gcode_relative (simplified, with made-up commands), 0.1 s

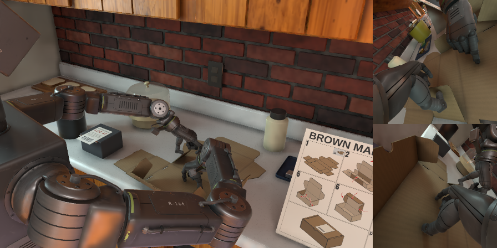R 561 -39 913, 0 0 -100, 22 97 0, 43, tips 13 3 104, 14 80 104, 5 36 63, -8 34 56, -18 33 50. L 658 63 943, 6 -10 -99, -49 86 -12, 25, tips 16 -14 89, 13 -68 91, 5 -37 62, -8 -34 55, -18 -33 50. Base. Camera -90 -613 1589, 65 60 -46, 68 -74 0

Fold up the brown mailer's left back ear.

T1 G91 G1 X-0.4 Y0.0 Z0.2 A0.0 B0.0 C0.0 S39.4
T2 G91 G1 X-0.4 Y-5.1 Z-8.9 A-0.6 B-0.2 C-0.1 S28.6
T2 M100 (thumb) -1.2 1.9 0.4
